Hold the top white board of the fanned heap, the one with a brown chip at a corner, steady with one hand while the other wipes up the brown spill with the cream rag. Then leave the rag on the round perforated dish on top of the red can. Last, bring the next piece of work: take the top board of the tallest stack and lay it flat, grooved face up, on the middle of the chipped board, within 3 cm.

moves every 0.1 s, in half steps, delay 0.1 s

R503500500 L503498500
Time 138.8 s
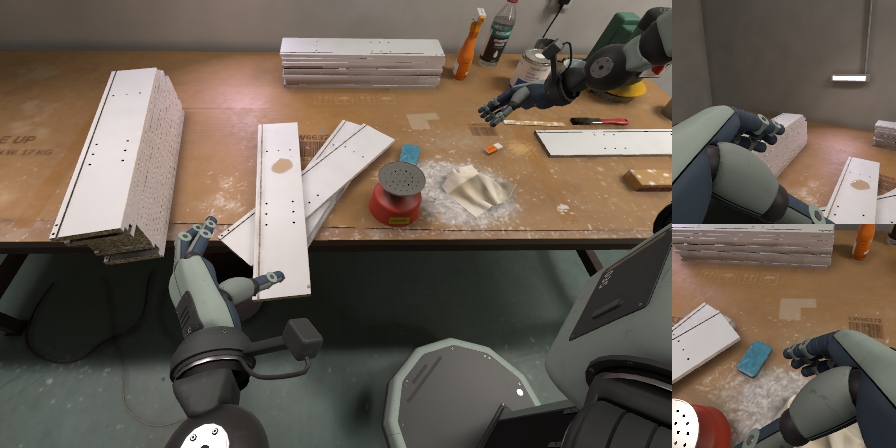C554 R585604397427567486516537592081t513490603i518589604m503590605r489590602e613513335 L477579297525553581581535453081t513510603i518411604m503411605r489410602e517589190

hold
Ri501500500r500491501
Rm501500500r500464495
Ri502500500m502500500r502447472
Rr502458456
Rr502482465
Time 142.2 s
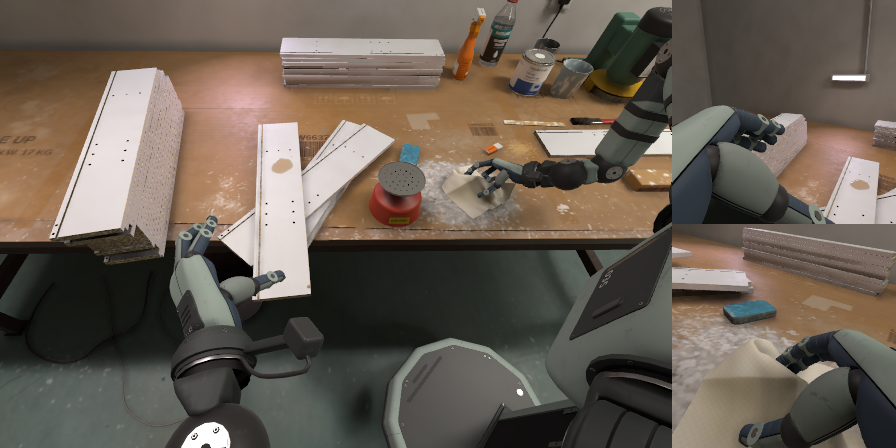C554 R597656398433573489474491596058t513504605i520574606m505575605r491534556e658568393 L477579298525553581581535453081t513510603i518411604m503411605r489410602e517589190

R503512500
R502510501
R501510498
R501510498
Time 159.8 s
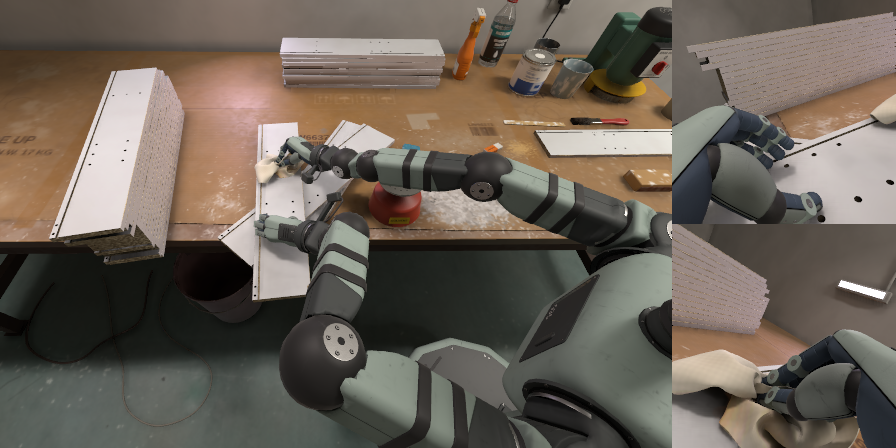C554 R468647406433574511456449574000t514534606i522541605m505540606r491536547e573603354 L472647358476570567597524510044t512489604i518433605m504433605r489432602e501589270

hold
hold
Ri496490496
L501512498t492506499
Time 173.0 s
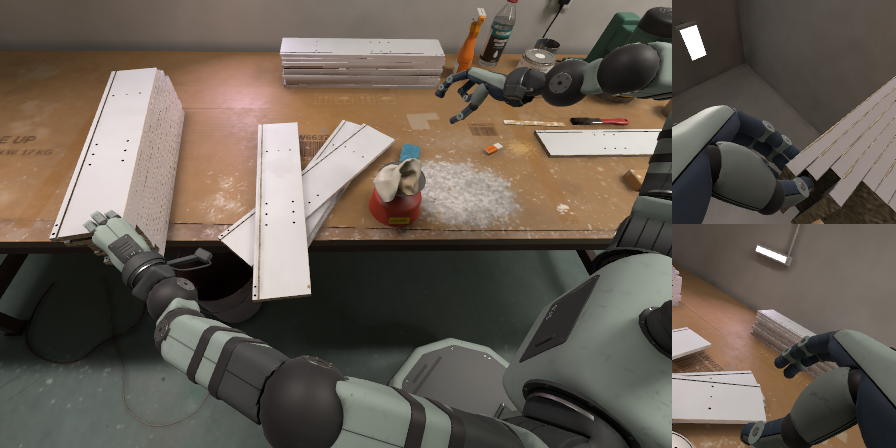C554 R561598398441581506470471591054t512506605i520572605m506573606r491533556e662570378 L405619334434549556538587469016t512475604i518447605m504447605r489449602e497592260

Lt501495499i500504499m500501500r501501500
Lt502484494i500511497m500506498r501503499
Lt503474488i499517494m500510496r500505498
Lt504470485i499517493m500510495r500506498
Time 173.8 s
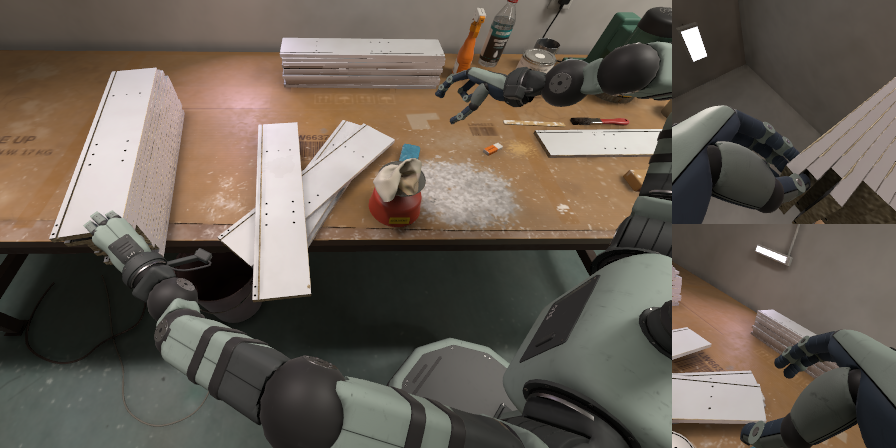C554 R561598398441581506470471591054t512506605i520572605m506573606r491533556e662570378 L405619334433548557537588469011t512472604i517450605m503448605r489450602e497592260

hold
L503498492
L504498484
L507496476
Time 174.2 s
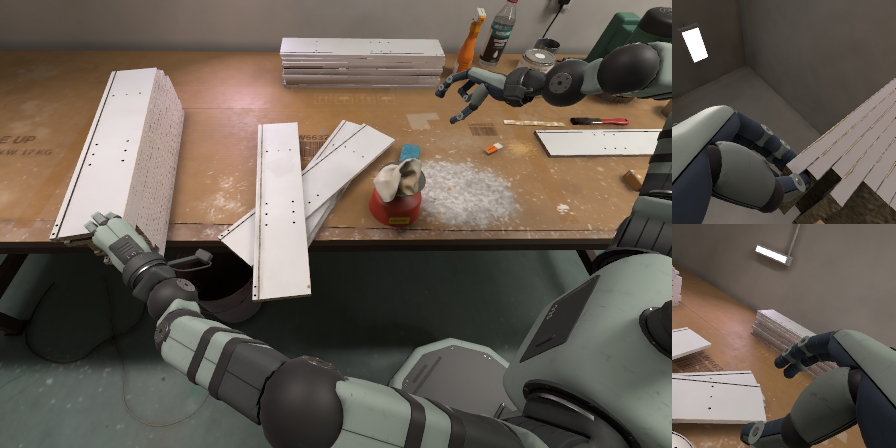C554 R561598398441581506470471591054t512506605i520572605m506573606r491533556e662570378 L405619334433548557537588469010t512472604i514450604m504448605r489450602e497592260

L509496470
L511496464
L515498459
R503498500 L519498457500498497500
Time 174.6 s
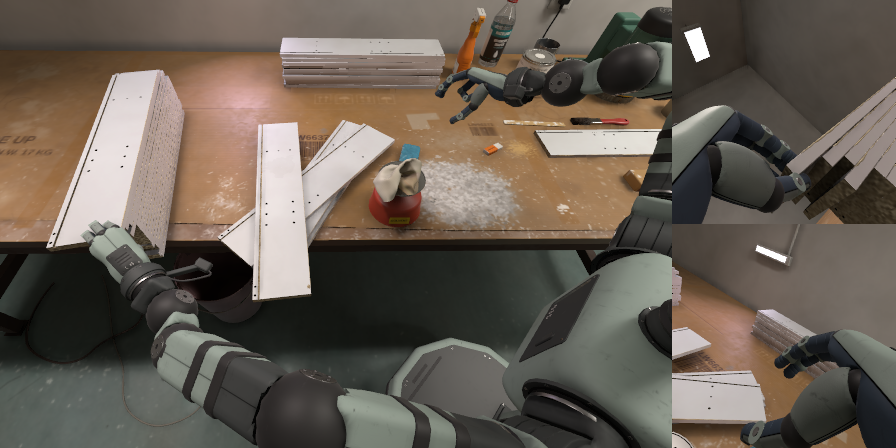C554 R561598398441581506470471591054t512506605i520572605m506573606r491533556e662570378 L406619328433548557536588469010t512472604i514450604m504448605r489451602e497589255

L520500458
L518502464498498496500
L513502472t503471485
L507502483
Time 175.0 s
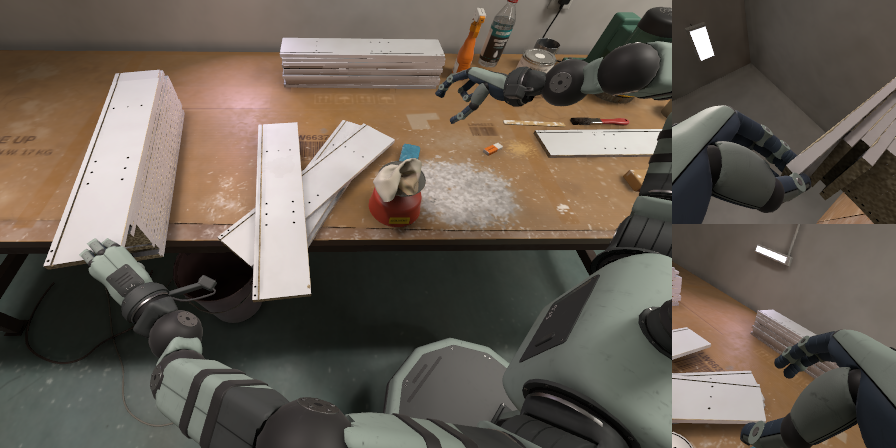C554 R561597398441581506470471591054t512506605i520572605m506573606r491533556e662570378 L410619319432548556537588469010t512472604i514450604m504448605r489451602e499584248

L503502492
hold
hold
L501500498t501484494i502509497m500505498r500502499
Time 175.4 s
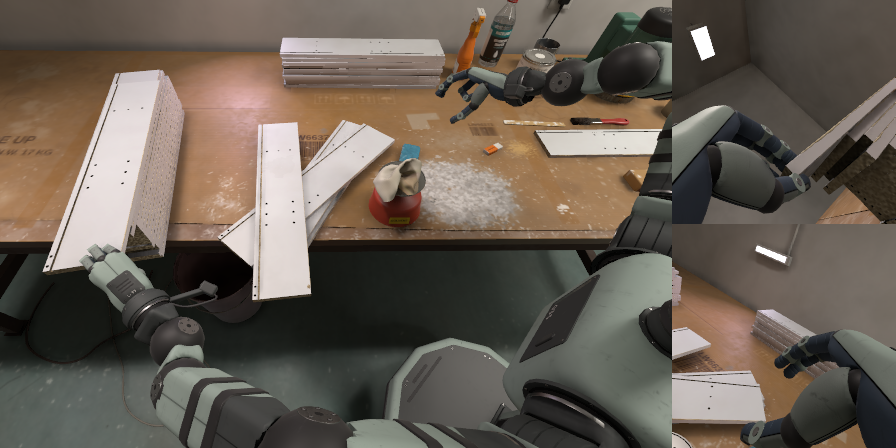C554 R561598398441581506470471591054t512506605i520572605m506573606r491533556e662570378 L411619318432548556537588469010t512472604i514450604m504448605r489451602e499584247

Lt500500501i500501500m500501500r500501500
Lt500501500i499500500m500499500r500499500
Li499499500
Lt500500499m500499500r500498500
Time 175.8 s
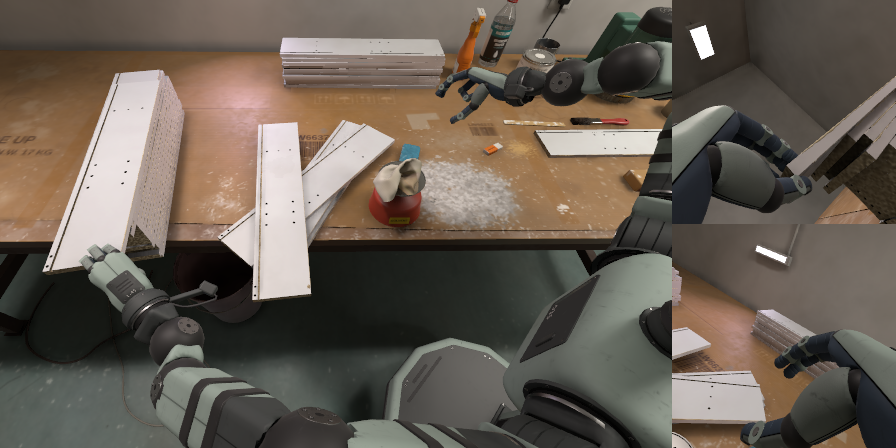C554 R561597398441581506470471591054t512506605i520572605m506573606r491533556e662570378 L411619318433549556537587469013t511474605i514449605m504448605r489450602e499583247

Li500500499m500499500r500498500
Lt500505500i500496500m500496500r500494500
Lt501509500i501490500m500492500r500491500
Lt501511500i501485500m500491500r500488500
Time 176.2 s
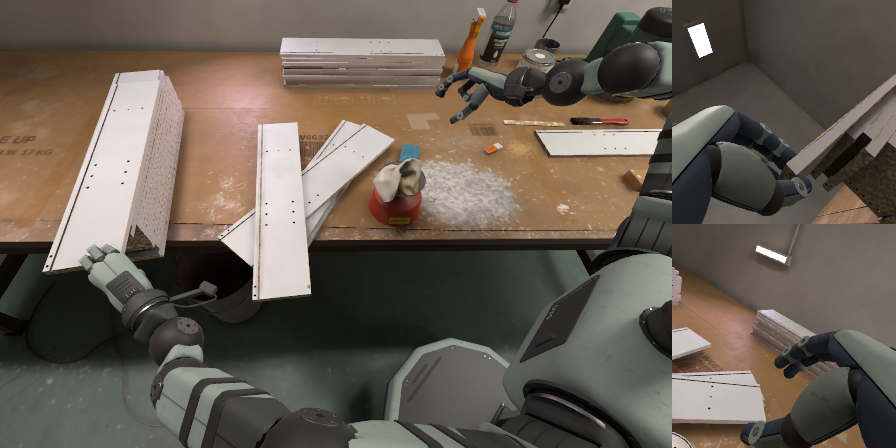C554 R561598398441581506470471591054t512506605i520572605m506573606r491533556e662570378 L411619317433550555538587469017t511475604i514446604m504445605r489447602e499583247

L503494500t501511500i501487500m500490500r501489500
Li501494500r501492500
Li502499501
Li502501501m500499500
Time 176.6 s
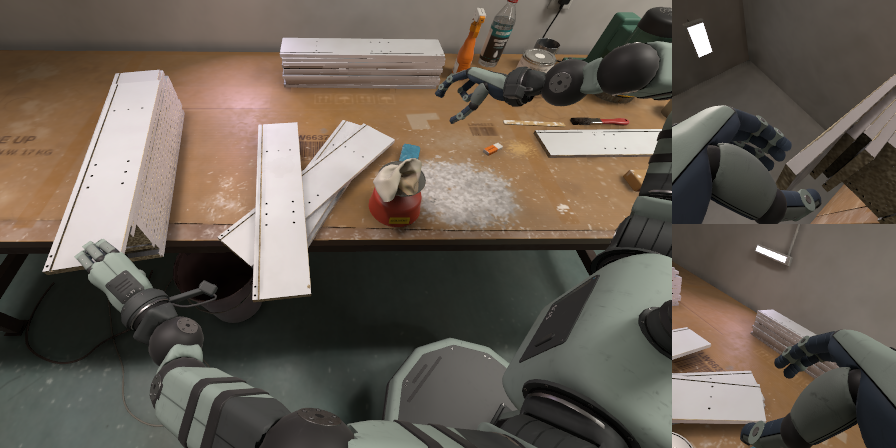C554 R561598398441581506470471591054t512506605i520572605m506573606r491533556e662570378 L411619317433550555538587469043t513488604i515432605m504433605r490434602e499583247

R501500498
hold
hold
hold
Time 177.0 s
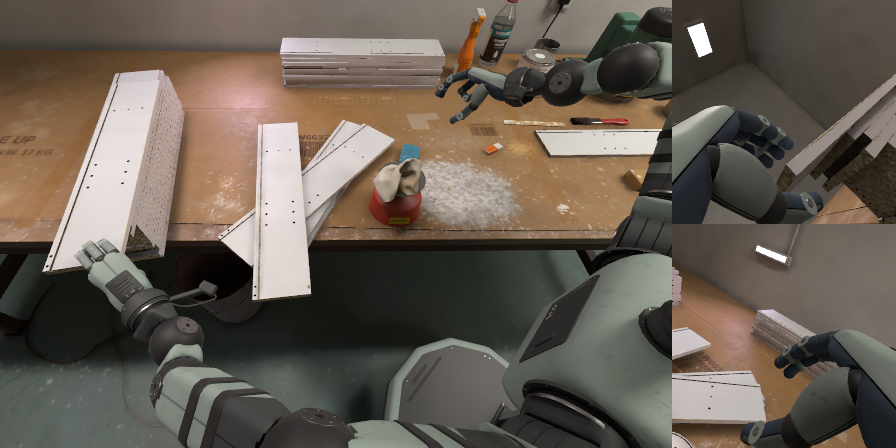C554 R561598398441581506470471591054t512506605i520572605m506573606r491533556e662570378 L411619317433550555538587469044t513489604i517433606m504432605r490432602e499583247

hold
L511498491e499500487
L532498476
L542498466507500497500
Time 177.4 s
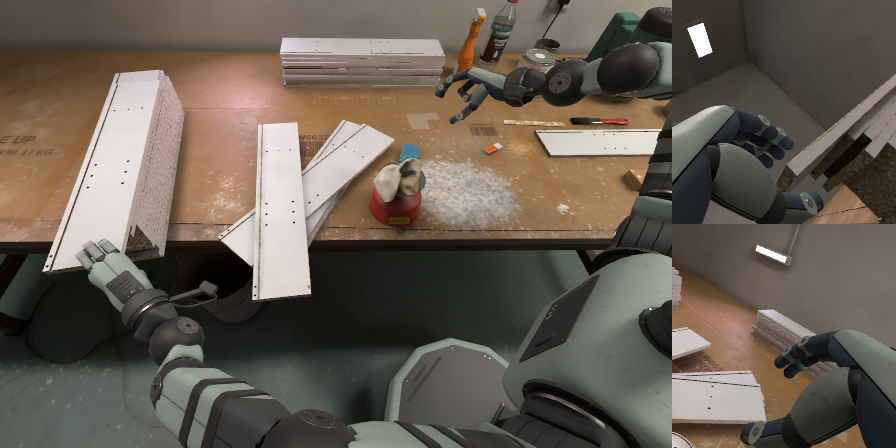C554 R561598398441581506470471591054t512506605i520572605m506573606r491533556e662570378 L411619317433550555538587469044t513489604i517433606m504432605r490432602e499583245

L540500465516498492500
L528502471529496484500
L515504476543496474500
L507502480555496468500
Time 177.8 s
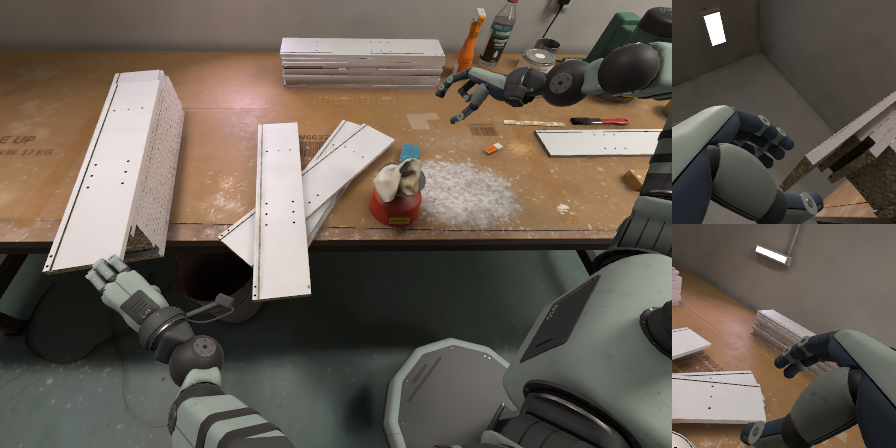C554 R561598398441581507470471591054t512506605i520572605m506573606r491533556e662570378 L419619310435547560544587480044t513489604i517433606m504432605r490432602e501580237

L506504482560494464500
L504502484563494464500
L504502484563494464500
L503502485561494463500
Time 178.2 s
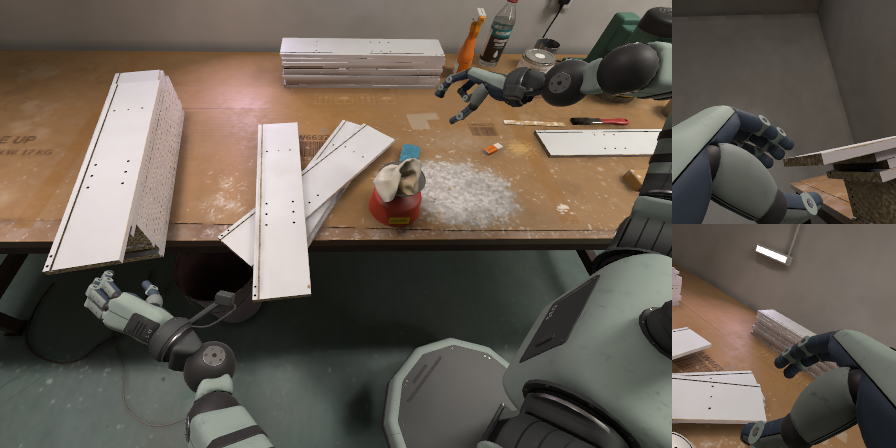C554 R561598398441581506470471591054t512506605i520572605m506573606r491533556e662570378 L420619307442535574564576513044t513489604i517433606m504432605r490432602e499587229

L504502488561496460500
L503504490559498459500
L501502491559498459500
L499500494558500458500
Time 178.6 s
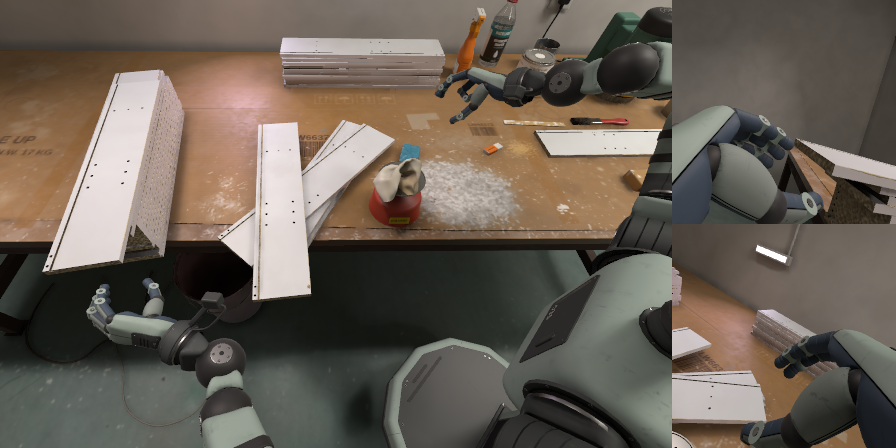C554 R561598398441581506470471591054t512506605i520572605m506573606r491533556e662570378 L420620304448513584582535546044t513489604i517433606m504432605r490432602e499594222

L498500496554504455500
L497502498554508452500
L496502499554508452500
L493500503552510451500
